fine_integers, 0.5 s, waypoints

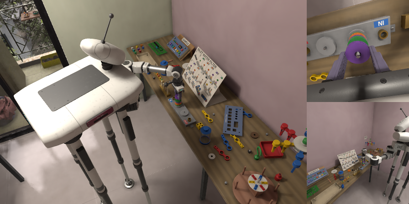R 649 3 125, 1 1 -100, 30 95 1, 47. Base. Camera -228 -920 1334, 41 58 -70, 76 -65 -10
64929,318,12457,4828,30932,147,4724,0,0,0

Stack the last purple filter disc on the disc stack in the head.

64934,314,10382,4828,30919,148,3865,-5,-2,0
